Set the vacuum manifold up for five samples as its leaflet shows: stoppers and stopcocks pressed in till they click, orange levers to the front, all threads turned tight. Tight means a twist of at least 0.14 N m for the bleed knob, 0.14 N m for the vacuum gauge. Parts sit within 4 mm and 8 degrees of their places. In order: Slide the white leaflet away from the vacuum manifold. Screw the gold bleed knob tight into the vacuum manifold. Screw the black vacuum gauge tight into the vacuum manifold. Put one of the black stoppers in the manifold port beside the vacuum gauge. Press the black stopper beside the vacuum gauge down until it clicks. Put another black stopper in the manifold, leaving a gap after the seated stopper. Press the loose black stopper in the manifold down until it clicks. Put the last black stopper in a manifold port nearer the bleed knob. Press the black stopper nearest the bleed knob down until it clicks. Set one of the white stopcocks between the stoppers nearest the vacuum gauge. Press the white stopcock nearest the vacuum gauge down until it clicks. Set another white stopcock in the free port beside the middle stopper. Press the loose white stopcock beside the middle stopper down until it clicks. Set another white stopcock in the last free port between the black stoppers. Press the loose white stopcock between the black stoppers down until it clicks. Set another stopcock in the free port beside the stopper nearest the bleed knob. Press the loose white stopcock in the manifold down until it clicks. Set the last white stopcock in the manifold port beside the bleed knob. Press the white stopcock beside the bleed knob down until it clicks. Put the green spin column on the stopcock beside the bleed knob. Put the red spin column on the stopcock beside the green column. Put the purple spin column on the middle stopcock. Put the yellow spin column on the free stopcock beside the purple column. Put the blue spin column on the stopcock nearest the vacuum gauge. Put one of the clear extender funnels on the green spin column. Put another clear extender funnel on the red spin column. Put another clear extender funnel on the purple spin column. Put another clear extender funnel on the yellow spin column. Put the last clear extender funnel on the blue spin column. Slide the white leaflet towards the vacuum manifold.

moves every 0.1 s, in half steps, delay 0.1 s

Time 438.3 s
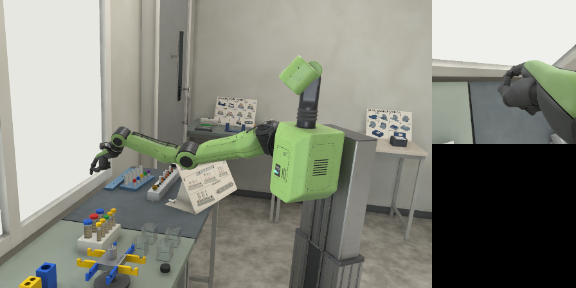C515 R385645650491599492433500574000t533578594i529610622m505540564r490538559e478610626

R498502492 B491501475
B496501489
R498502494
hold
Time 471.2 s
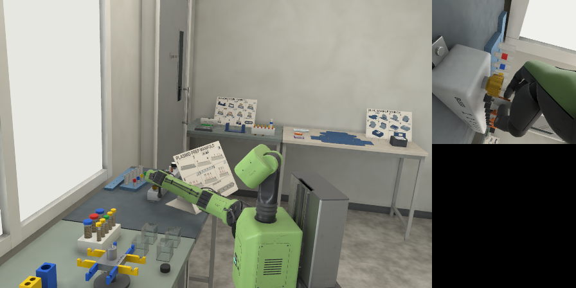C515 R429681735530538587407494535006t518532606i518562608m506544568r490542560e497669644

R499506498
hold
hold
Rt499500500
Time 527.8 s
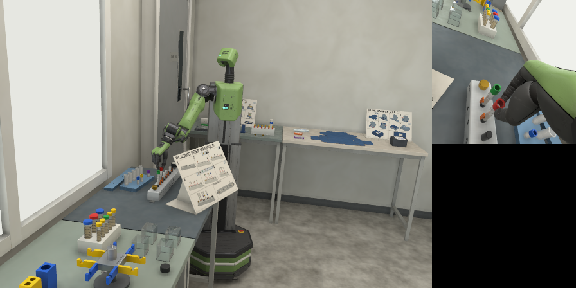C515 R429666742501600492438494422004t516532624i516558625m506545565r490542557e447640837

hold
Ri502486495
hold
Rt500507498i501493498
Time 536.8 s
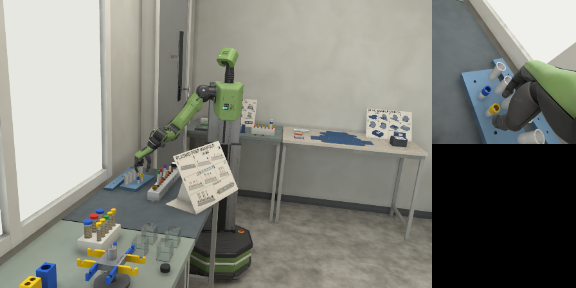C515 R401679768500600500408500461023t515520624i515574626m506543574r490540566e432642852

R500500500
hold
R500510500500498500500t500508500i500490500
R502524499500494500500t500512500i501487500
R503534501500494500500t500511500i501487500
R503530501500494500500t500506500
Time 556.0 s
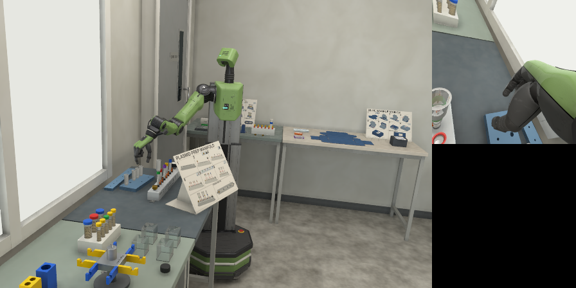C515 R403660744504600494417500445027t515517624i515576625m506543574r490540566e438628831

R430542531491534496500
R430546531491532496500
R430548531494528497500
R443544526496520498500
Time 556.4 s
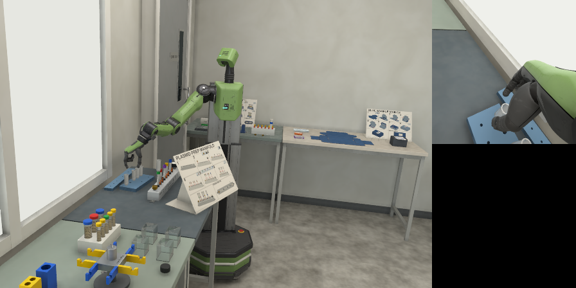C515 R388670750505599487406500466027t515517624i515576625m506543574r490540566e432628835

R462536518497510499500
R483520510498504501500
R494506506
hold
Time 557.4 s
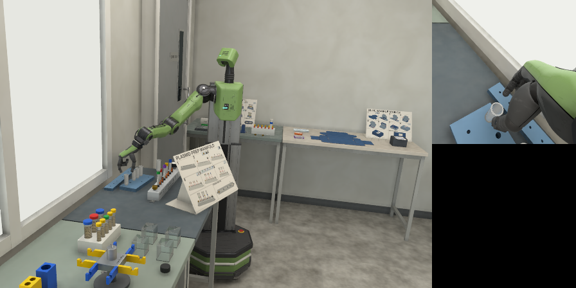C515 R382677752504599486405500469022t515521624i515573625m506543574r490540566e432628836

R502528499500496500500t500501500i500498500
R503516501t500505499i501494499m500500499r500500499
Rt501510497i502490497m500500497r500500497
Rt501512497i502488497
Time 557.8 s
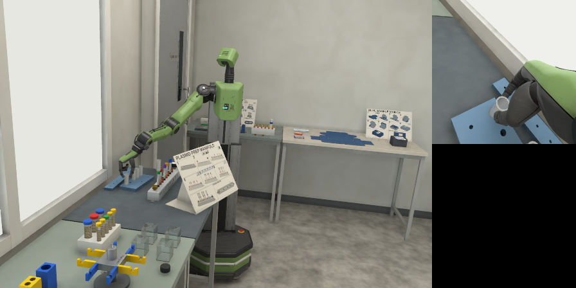C515 R383682752505599486406500467010t515529624i515564625m506543573r490540565e432629836

Rm500500497r500500497
Rm500500497r500500497
Rm500500497
Rm500500497r500501497
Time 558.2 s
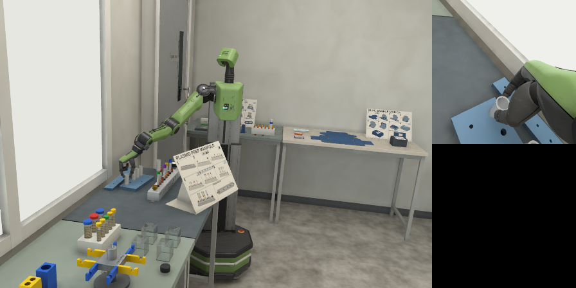C515 R383682752505599486406500467009t515530624i516563625m506544569r490540561e432629836

R500496500
R500478500500502500500i501491497m500500497r500501497
R503460498500504500500
R520456495m500500497r500501498
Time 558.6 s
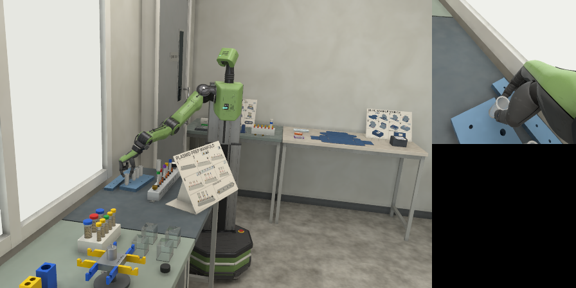C515 R383679752504599486405500468009t515530624i516563625m506544566r490542558e432628837

R539458491500498500500
R559456489500492500500
R570450485500488500500m500501499r500501499
R576446484500486500500
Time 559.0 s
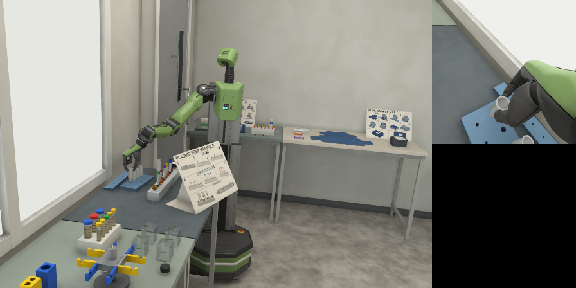C515 R392670750505599486406499465009t515530624i516563625m506544564r490543556e434631838

R578444483502484499500
R580442482502480499500
R579442480500478500500
R581446481500478500500
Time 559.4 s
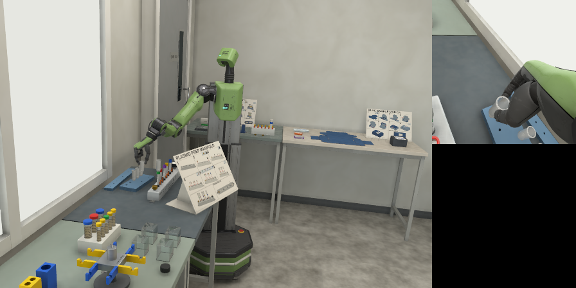C515 R408658747507599487412500453009t515530624i516563625m506545563r490543556e438633835

R580448482500476500500
R573456483500478500500
R563468485502480499500
R549488488500484500500
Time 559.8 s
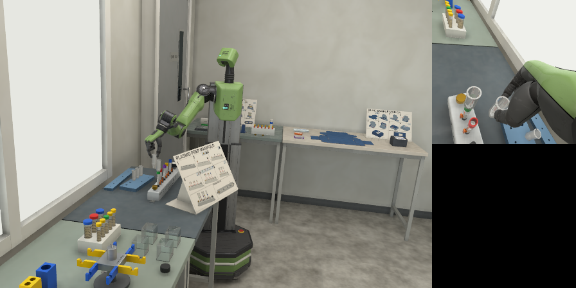C515 R424648744509599488421499439009t515530624i516563625m506545563r490543556e444632831

R536504491500488500500
R520508495
hold
hold
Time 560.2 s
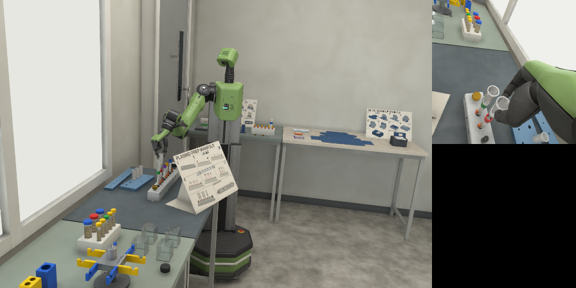C515 R431647742510599489425500434009t515530624i516563625m506545563r490543556e447633830

R500500500500500500500
R502500499
R504500500
R505502501
R503504501500498500500
R502506499
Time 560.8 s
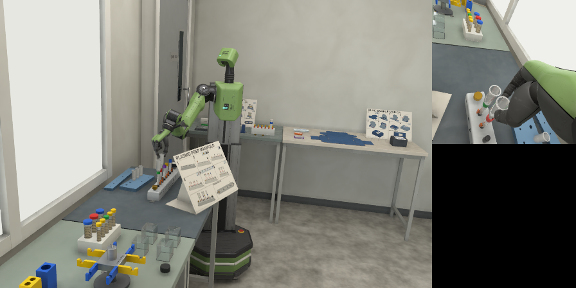C515 R431648742510599489425500433009t515530624i516563625m506545563r490543556e447634831

R502510499
R500512500
R497514502500502500500
R494514501
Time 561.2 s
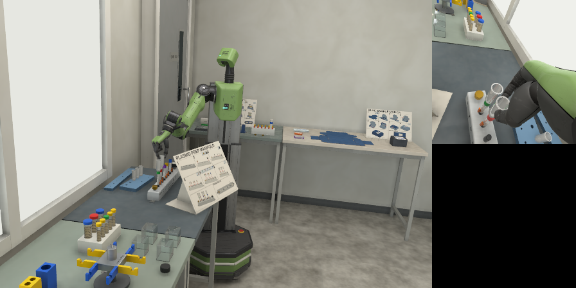C515 R431650742510599489426500433009t515530624i516563625m506545563r490543556e447634831

R494514501
hold
hold
hold
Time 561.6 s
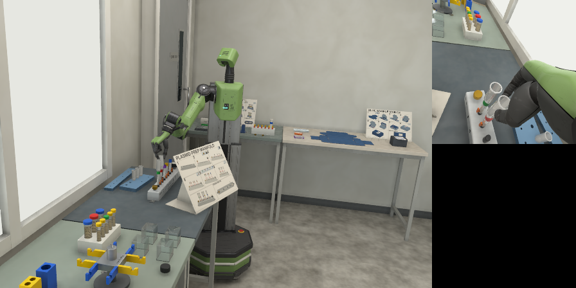C515 R430651742510599488425499434009t515530624i516563624m506545563r490543556e447635832

hold
hold
hold
hold
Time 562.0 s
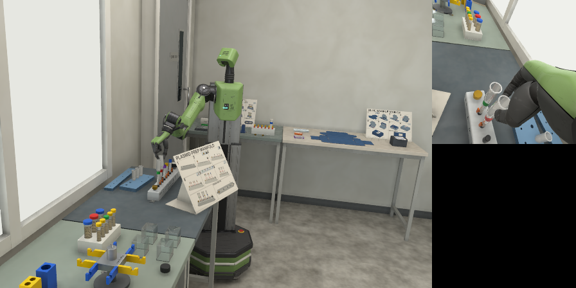C515 R430651742510599488425499434009t515530624i516563624m506545563r490543556e447635832

hold
hold
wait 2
R500500500
R500492500t502509498i501491498
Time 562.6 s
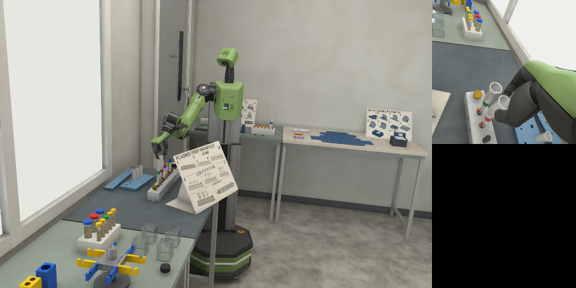C515 R430650742510599488425499434009t515530624i516563624m506545563r490543556e447634831

R500486500
R500482500
R501486502
hold
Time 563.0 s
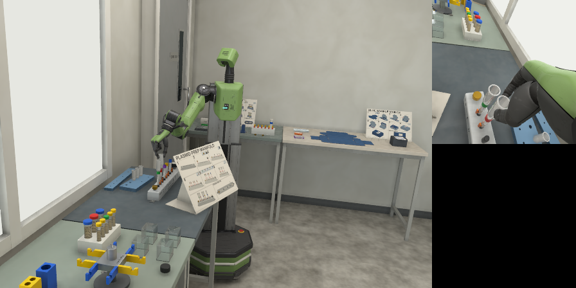C515 R430648742510599489425500434009t516530624i516564625m506545563r490543556e447633831

hold
hold
hold
R499502498500502500500
R496504498
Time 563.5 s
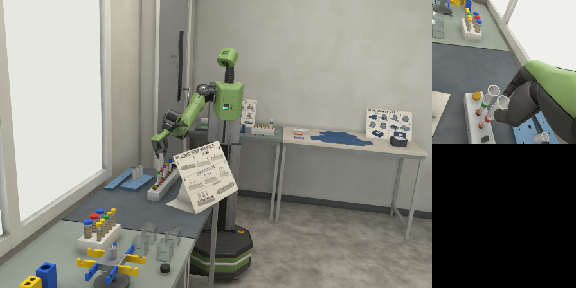C515 R430648742510599489425500434009t516530624i516564625m506545563r490543556e447633831

R496506498
R499506498500500500500
R500508500
R503512501
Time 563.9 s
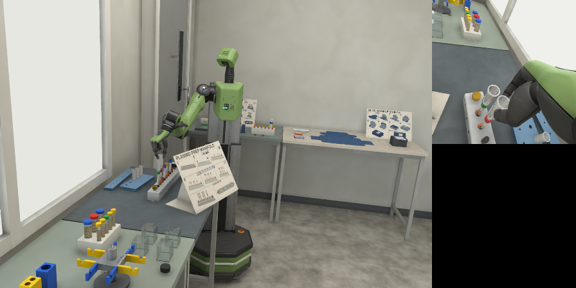C515 R430649742510599489425500434009t516530624i516564625m506545563r490543556e447633831

R504516502t499509497
R504516502
R504512502
hold
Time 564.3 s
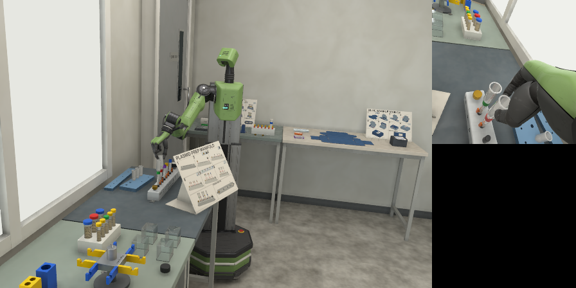C515 R430652742510599488425500434009t515530623i515564625m506545563r490543556e447635832

hold
hold
hold
hold
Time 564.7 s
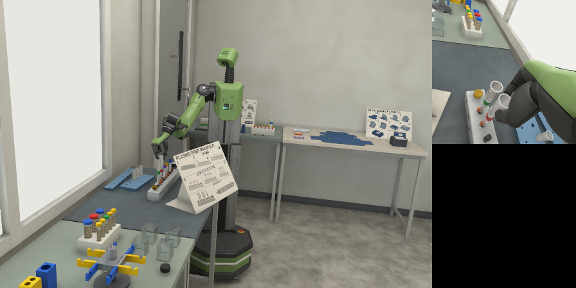C515 R430652742510599489425500434009t515530623i515564625m506545563r490543556e447635832

hold
hold
hold
hold
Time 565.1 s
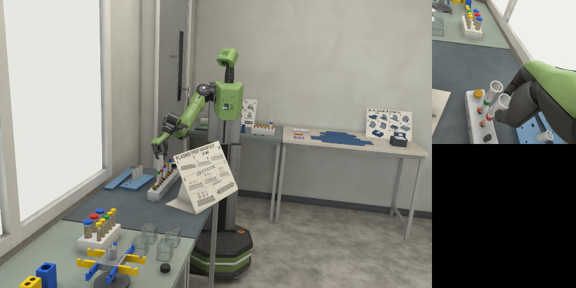C515 R430652742510599489425500434009t515530623i515564625m506545563r490543556e447635832

Rt502509498i501490497
R500500500
R500494500
R500486500
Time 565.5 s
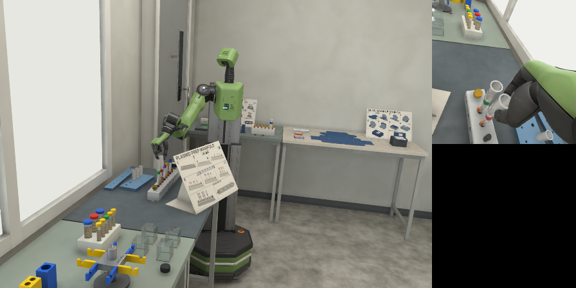C515 R430651742510599489425500434009t516530624i515564625m506545563r490543556e447635832

R500482500
R500480500
hold
hold
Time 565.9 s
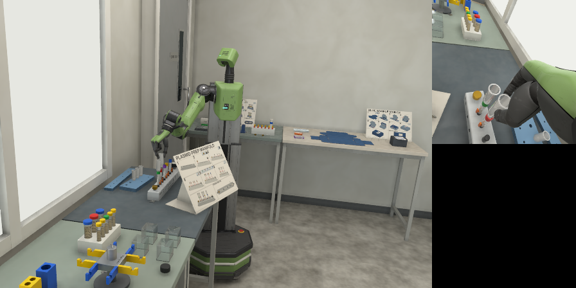C515 R430648742510599489425500434009t516530624i515563625m506545563r490543556e447634831

hold
R497506499
R496510500
R497510499
R500508500
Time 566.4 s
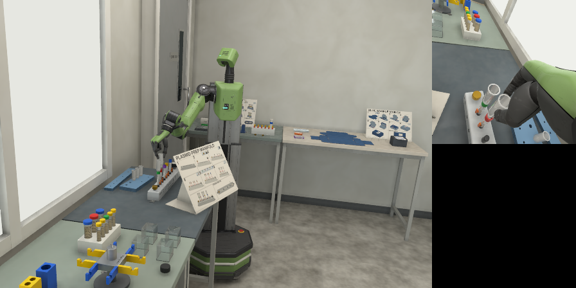C515 R430650742510599489425500434009t516530624i515563625m506545563r490543556e447634831

R500510500
R500512500
R500514500
R503516501
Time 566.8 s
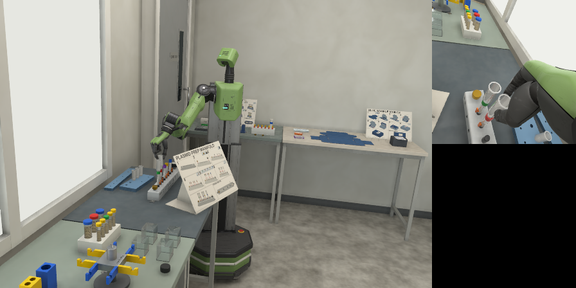C515 R430652742510599489425500434009t516530624i515563625m506545563r490543556e447635832

hold
Rt500509498
hold
hold
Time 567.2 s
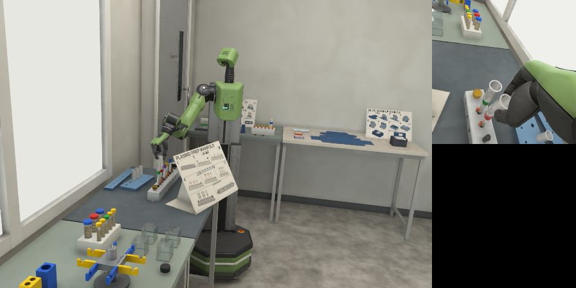C515 R430652742510599488425500434009t515530624i515563625m506545563r490543556e447635832

R502502499
R500492500
R501486497
R499482498
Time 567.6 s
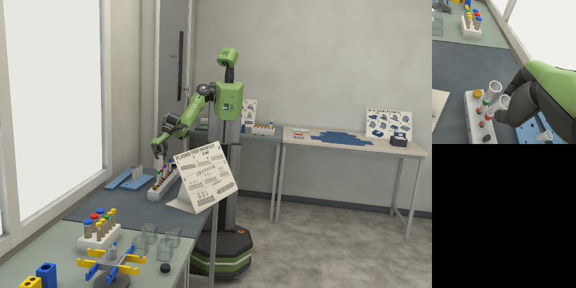C515 R430651742510599489425500434009t515530624i515563625m506545563r490543556e447634831

R501486502
hold
R500498500
hold
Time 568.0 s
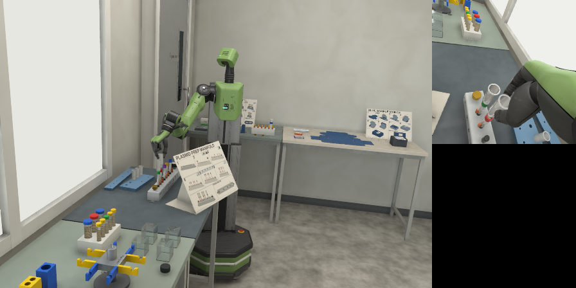C515 R430649742510599489425500434009t515530624i515563625m506545563r490543556e447634831

hold
R502502503
R503504505
R502506503
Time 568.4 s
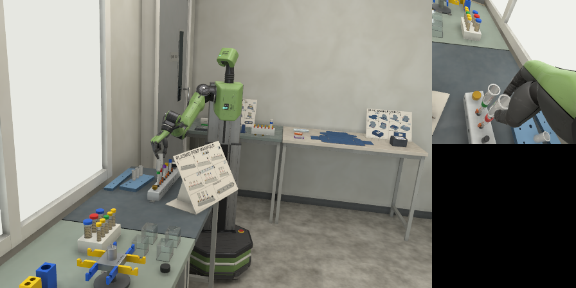C515 R430649742510599489425500434009t515530624i515563625m506545563r490543556e447634831

R502506499
R502510499
R500512500
R501514502
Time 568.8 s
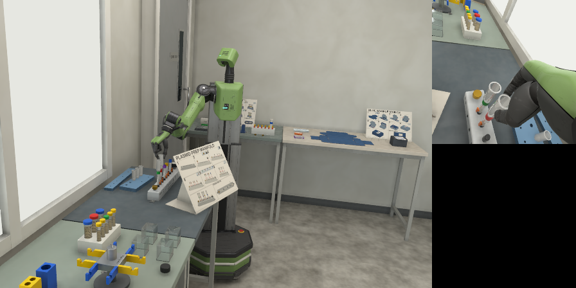C515 R430651742510599489425500434009t515530624i515563625m506545563r490543556e447635832

R503516501
R502516499
hold
hold
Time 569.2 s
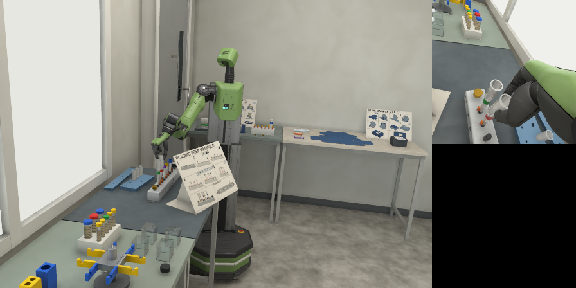C515 R430653742510599488425500434009t515530624i515563625m506545563r490543556e447635832

hold
hold
hold
hold
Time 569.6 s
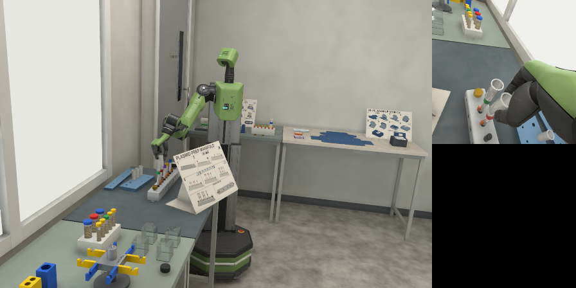C515 R430653742510599488425500434009t515530624i515563625m506545563r490543556e447636832

R500504500
hold
hold
hold
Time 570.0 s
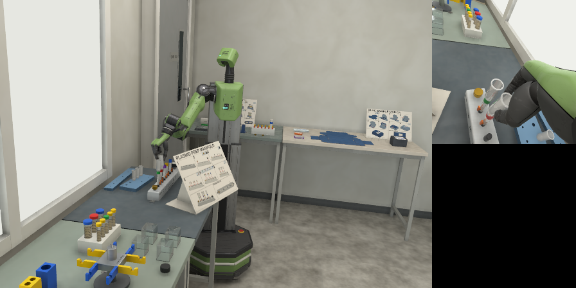C515 R430653742510599489425500434009t515530624i515563625m506545563r490543556e447636832

R500496500
R500488500
R502482499
R500480500
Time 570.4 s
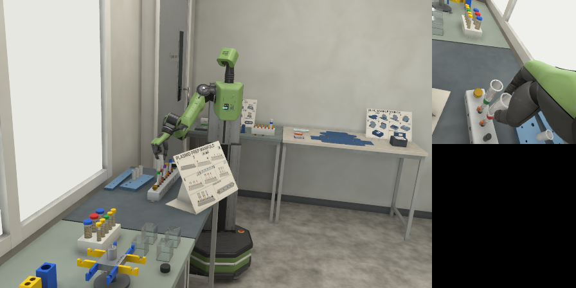C515 R430651742510599489425500434009t515530624i515563625m506545563r490543556e447635832

hold
hold
hold
R497504499
R496508500
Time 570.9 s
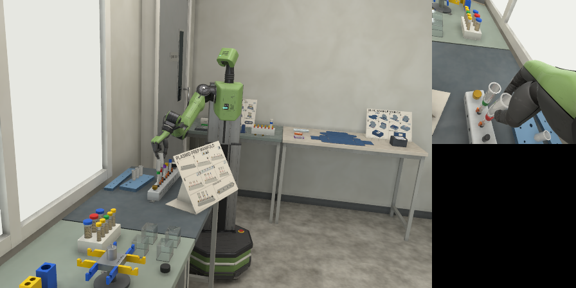C515 R430650742510599489425500434009t515530624i515563625m506545563r490543556e447634831

R496510500500502500500
R498510501
R500510500500500500500
R502512499
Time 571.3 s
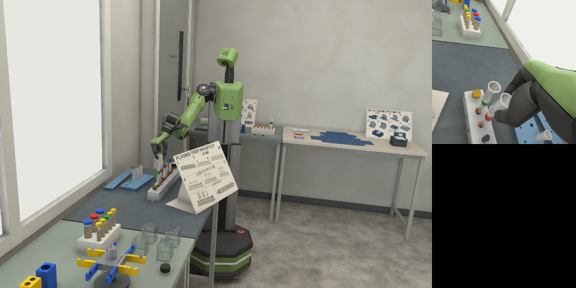C515 R429652742510599489424500435009t515530624i515563625m506545563r490543556e447635832

R506514499500498500500
R508516498500496500500
R506512499
R503512498
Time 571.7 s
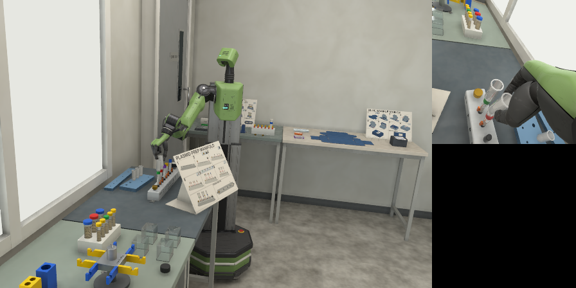C515 R430654742510599488425499433009t515530624i515563625m506545563r490543556e447636832

hold
R502512499
hold
R501504502
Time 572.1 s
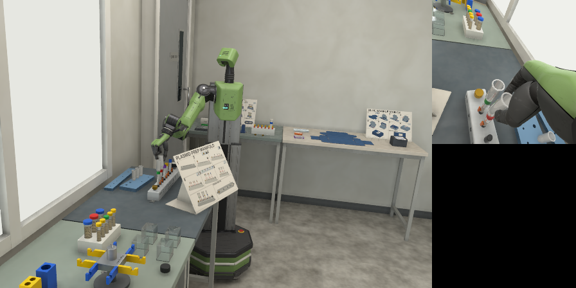C515 R431653742510599488426499433009t515530624i515563624m506545563r490543556e447636832

R500494500
R499488498
R502482499
R501484502
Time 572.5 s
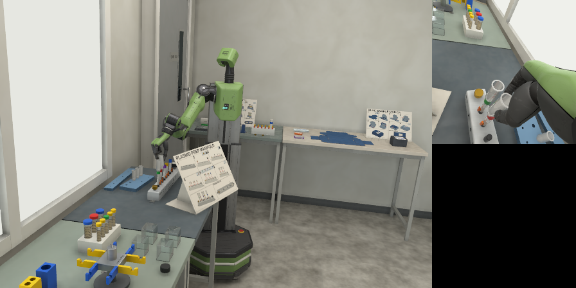C515 R431652742510599489426500433009t515530624i515563625m506545563r490543556e447635831

hold
hold
hold
R493502504500504500500
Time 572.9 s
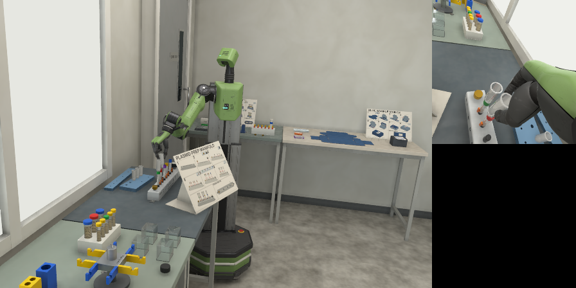C515 R431650742510599489426500433009t515530624i515563625m506545563r490543556e447634831

R488504507500506500500
R490506506
R497508502
R501510502
